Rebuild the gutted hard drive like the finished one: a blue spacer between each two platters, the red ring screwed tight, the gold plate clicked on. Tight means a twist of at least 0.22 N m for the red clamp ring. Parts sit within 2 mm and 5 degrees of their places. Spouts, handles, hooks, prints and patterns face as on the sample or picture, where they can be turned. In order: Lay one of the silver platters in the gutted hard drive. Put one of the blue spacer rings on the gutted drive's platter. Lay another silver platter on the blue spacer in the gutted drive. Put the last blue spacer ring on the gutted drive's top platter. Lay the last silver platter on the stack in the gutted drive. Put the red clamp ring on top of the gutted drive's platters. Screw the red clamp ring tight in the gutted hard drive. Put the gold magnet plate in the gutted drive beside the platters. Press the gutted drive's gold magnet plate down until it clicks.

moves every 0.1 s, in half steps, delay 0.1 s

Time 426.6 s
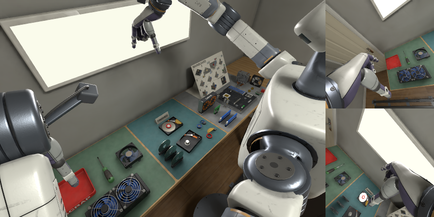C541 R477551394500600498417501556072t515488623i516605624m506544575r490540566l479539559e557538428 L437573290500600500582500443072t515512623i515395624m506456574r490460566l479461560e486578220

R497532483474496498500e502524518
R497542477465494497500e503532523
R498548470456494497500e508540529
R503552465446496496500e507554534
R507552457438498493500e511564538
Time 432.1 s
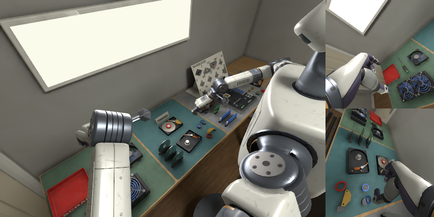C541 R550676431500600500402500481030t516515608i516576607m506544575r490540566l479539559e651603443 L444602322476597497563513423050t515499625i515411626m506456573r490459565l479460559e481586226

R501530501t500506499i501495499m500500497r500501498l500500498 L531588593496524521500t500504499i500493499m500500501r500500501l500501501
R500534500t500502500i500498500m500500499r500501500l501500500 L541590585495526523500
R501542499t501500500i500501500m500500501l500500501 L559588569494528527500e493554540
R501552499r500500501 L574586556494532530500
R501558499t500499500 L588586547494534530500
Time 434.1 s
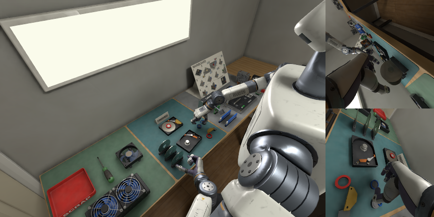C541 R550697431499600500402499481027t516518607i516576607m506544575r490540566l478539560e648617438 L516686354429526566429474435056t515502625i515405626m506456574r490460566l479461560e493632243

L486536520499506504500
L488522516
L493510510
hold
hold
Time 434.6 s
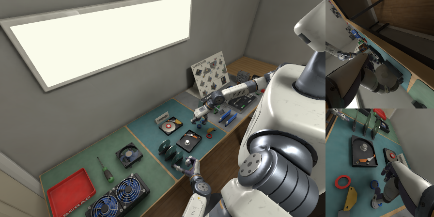C541 R550697431499600500402499481027t516518607i516576607m506544575r490540566l478539560e648617438 L514693358431525569427471438056t515502625i515405626m506456574r490460566l479461560e493634247

hold
R500506500 L496500504
R501512501 L492500512
R503522503 L485502522
R503528503 L482504525e489502523
R503528503 L485504522
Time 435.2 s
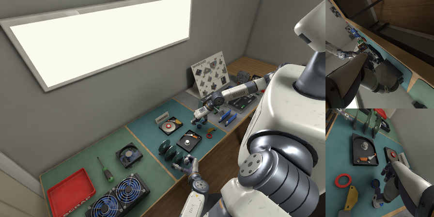C541 R550700432500600500402499481027t516518607i516576607m506544575r490540566l478539560e648618437 L511693360431525568427471438056t515502625i515405626m506456574r490460566l479461560e493635248

R501522501t501505500i501495501 L489504514
R501516501
Ri500495500 L496500502t500496500i500505500
R500504500i500495500 Li500505500
Ri500495500
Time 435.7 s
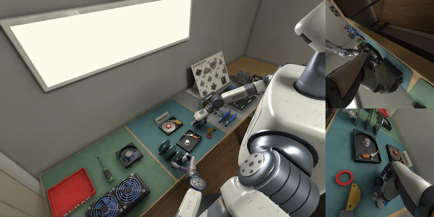C541 R551704432499600500402499481019t517523607i517571608m506544575r490540566l478539560e647620436 L510694363432525569427471438053t516500625i515407625m506456574r490460566l479461560e491635251

Ri501495500 Lt500496500i500505500
Rt500503500i501495500 Lt499496500i500505500
Rt500501499i501498499 Lt499496500i500506500
Rt500504498i500497498m500500498r500500499l501500498 Lt499496500i500501500
Rm500500497r500500497 Li500505500
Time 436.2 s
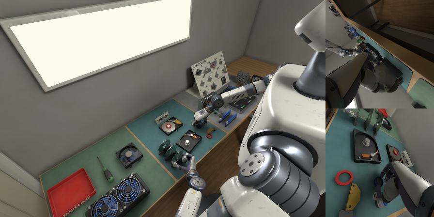C541 R551705432499600500402499481017t517523607i518566608m506544575r490540566l478539560e647620436 L510694363432525569427471438048t515496625i515410625m506456574r490460566l479461560e491635251

Rt500505498i500494498l501500497 Lt500489500i501513500m500500498r500500498l500499498
Rt500505499i501493498m500500497r500500497 Lt501481500i501522500m500500497r500500497l501500497
Rt500505498i501492497m500500497r500500497l500500498 Lt501479499i502524499m500500497
Rt500506498i501491497m500500497l500500498 Li501523499m500500497r500500497l501499497
Lm500500497r500500497l501500497
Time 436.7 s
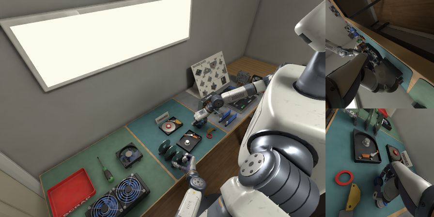C541 R551704432499600500402499481016t517525607i517567608m506544570r490540562l479539556e647620436 L510694363432525569427471438048t515496625i515410625m506456571r490460563l479461557e491635251

Rt500508497i501490496m500500497r500501498l500501498 Li501523499m500500497
Lm500500497r500500497l500500498
Rt500509496i502489495m500500497r500501498l500501498
Lm500500497r500499497l500499498
Rt500510496i502488495m500501498r500501498l500501498
L499496499m500500497l500499498
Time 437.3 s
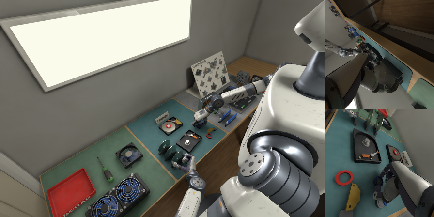C541 R551704432499600500402499481016t517525607i517567608m506544566r490541559l478541553e647620436 L510694363432525569427471438048t515496625i515410625m506456566r491460559l479460553e491635251

R500498500t500511495i502487494m500501498r500501498 L501484496m500499498r499499498
R500492500 L503472497
R499480499 L506458500498498496500
R496468493 L509448505495494490500m500499499r500498499l500499500
R485464478r499501499l500500499 L516452515491488478500
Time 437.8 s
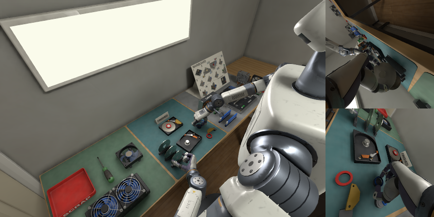C541 R551703432499600500402499481017t517525607i517567608m506545563r490542557l478541552e648619437 L510689362431526568427471438048t515496625i515410625m506455563r490458556l479459551e490633250

R476468464 L522462526483482465500
R473480461 L531472537477478451500e469498570
R478488468 L535480544473474441500e468500586
R487496482 L532490547471472437500
L527498547471472437500
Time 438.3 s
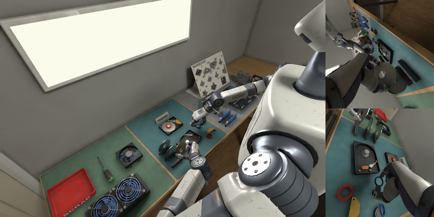C541 R546696424500600500402500481017t517525607i517567608m506545563r490543556l478542551e647622435 L516681369436557551431485429049t515496625i515410625m506455563r490457556l478458551e483631263

L517508552471472437500
L509518555471472437500
L502524557471472437500
L497528558471472437500
L499530559471472440500
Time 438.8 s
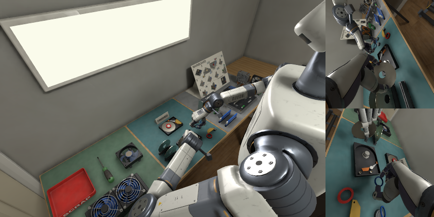C541 R545696424500600500402499481017t517525607i517567608m506545563r490543556l478542551e646623435 L521685381469593519446500416049t515496625i515410625m506455563r490457556l478458551e480631282

L500528558474474443500
L509526555477476448500
L510522551482480455500
L512516536486486468500
L509510525491490480500
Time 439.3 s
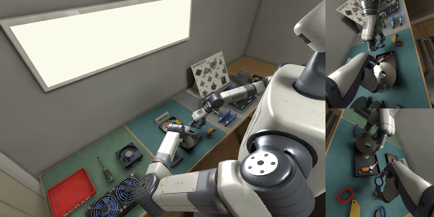C541 R545696424500600500402499481017t517525607i517567608m506545563r490543556l478542551e646623435 L524692394514599496466501406049t515496625i515410625m506455563r490457556l478458551e483631297

L506506511
L502502504500498497500
hold
hold
hold
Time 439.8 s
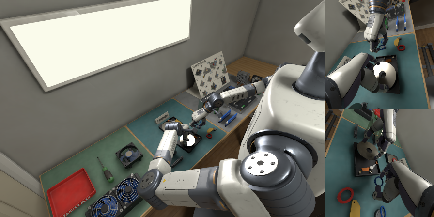C541 R545696424499600500402499481017t517525607i517567608m506545563r490543556l478542551e646623435 L525693398523597493471500404049t515496625i515410625m506455563r490457556l478458551e485632301

L501502499
L501506499499500501500
L501512501
L501516501500500503500
L501516501e500500506
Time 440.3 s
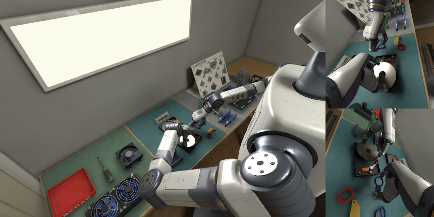C541 R545696424499600500402499481017t517525607i517567608m506545563r490543556l478542551e646623435 L526695398523597493471500404049t515496625i515410625m506455563r490457556l478458551e485633301

L500514500499500501500
L500510500
L500506500t501479499
Lt501485500i501516500m500501503r500501502l500500501
Lt500497501i500504501m500501506r500501504l501502505
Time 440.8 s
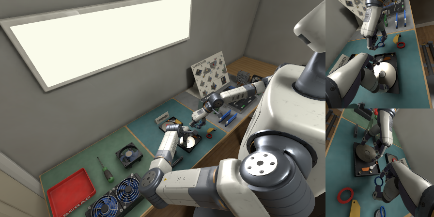C541 R545696424499600500402499481017t517525607i517567608m506545563r490543556l478542551e646623435 L526697398522597492471499404049t515496625i515410625m506455563r490457556l478458551e485633302

Lt500505500i500496500m500501509r500504507
Lt501506500i500494500m500500506r500502508l501502506
Li500493499m500500506l500501504
Li500497500m500501504l500501503
L500498500t500501500l500500502
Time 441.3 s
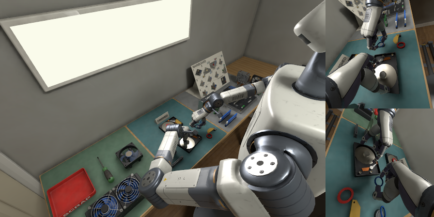C541 R545696424499600500402499481017t517525607i517567608m506545563r490543556l478542551e646623435 L526697398522597492471499404056t515502625i515404625m506456573r490460565l479461558e485633302

Lr500500501
L500496500i500501500
L500494500
L500482500
L499472499501502501500
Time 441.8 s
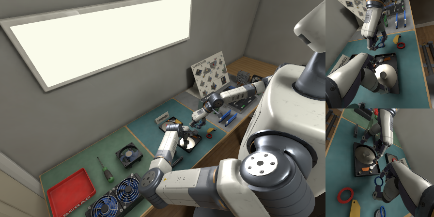C541 R545696424499600500402499481017t517525607i517567608m506545563r490543556l478542551e646623435 L526696398522597492471499404056t515502625i515405625m506457575r490460566l479461560e485633302

L498474493503504508500
L500482483508508518500
L502484469515516534500
R499500499 L503482456521522545500
R493500487 L503480448526526554500
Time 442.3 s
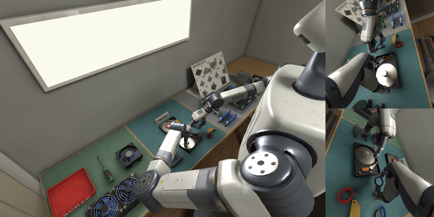C541 R545696424499600500402499481017t517525607i517567608m506545563r490543556l478542551e646623435 L525691394505600499463500407056t515502625i515405625m506457575r490460566l479461560e482631298

R481500474 L500478445527528559500
R463500452 L500478445527528559500
R450500436497500500500 L497480445527528559500
R441502422 L493486446527528559500
R441502422497500500500 L483492448529528560500
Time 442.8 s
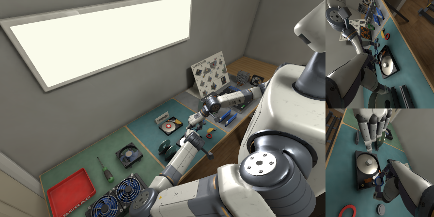C541 R537696413499600498402499481017t517525607i517567608m506545563r490543556l478542551e642631431 L523685381459587526442497419056t515502625i515405625m506457575r490460566l479461560e481632284

R447506431 L470506450529528560500
R457510446499500501500 L458518455527528559500
R471510461 L449528460526526557500e512496423
R482508478 L445534468524524556500e516496430
R493506490 L447536480521522548500e520502447
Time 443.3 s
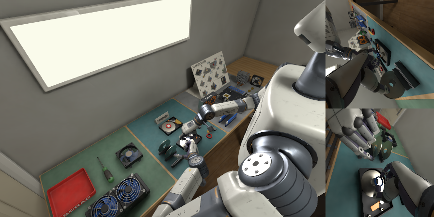C541 R526698399499600497402498482017t517525607i517567608m506545563r490543556l478542551e631643422 L513687370433549556429481432056t515502625i515405625m506457575r490460566l479461560e483632265

L456534494517518538500e520510467
L466526504512512525500
L479518508506506514500
L489508506503502506500
hold
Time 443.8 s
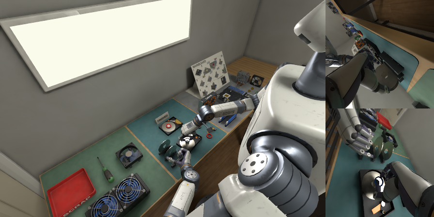C541 R526699398499600497402498482017t517525607i517567608m506545563r490543556l478542551e630644421 L504693370431525568428471438056t515502625i515405625m506457575r490460566l479461560e487634257

L500500500
hold
hold
R500504500 L497500503
R500508500499500499500 L493502507
R501514499 L489502512
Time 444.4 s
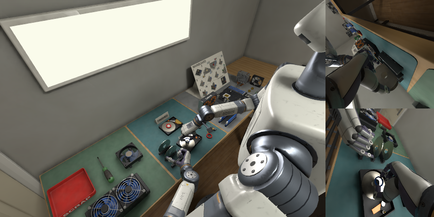C541 R526699398499600497402498482017t517525607i517567608m506545563r490543556l478542551e630644421 L503693370431525568428471437056t515502625i515405625m506457575r490460566l479461560e488634257

R500516500 L486504515
R501518501 L488504513
R501516501 L490502510
R500514500
R499510499t500509496i502490496 L497502503t500497500i500505500
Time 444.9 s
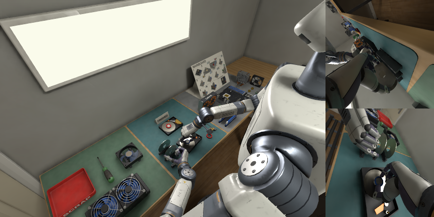C541 R526703398499600496402499481017t517525607i517567608m506545563r490543556l478542551e630645421 L501694373431525568428471438056t515502625i515405625m506457575r490460566l479461560e487635259

R500506500t500503499i501497499
Rt500499500i500501500 Lt500497500i500505500
Rt499496500i499503500 Lt500496500i500506500
Rt500494502i499506500 Li500506500
Rt499494500i499508500m500499505r500498503l501499504 Li500506500
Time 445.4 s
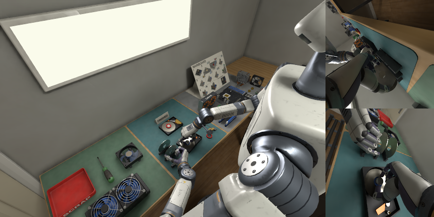C541 R526704398499600497402499482020t517523607i517569608m506545563r490543556l478542551e630645420 L501694373431525568427471438050t516499625i515410625m506457575r490460566l479461560e487635259

Ri499506499m500500506r501497504l500499503 Lt499497499i500501500
Rm500500506r500499505l501498506 Lt499497500
Rt500500499m500500506r500499503l500499503 Lt499500500i500502501
Rl500500503 Lt500493501i500510501m500500499r500500499l500500499
Rm500499504r500500502l500500502 Lt500485500i501519500m500500497r500500497l501500497
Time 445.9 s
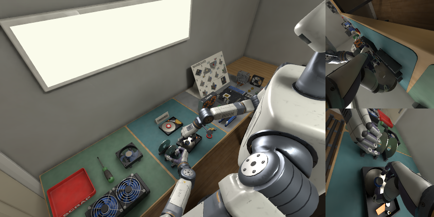C541 R526704398499600497402499482027t516518607i516576607m506544571r490541561l478539556e630645420 L501694373431525568427471438048t515497624i515410625m506457575r490460566l479461560e487635259

Rr500500502 Lt501478499i502525498
Rr500500502l501500502 Lm500500497r500500497
Rr500500502 Lm500500497r500500497l501500497
Rr500500502l501500501 Lm500500497
Rr500500502 Lm500500497r500500497
Lm500500497r500500497l500500498
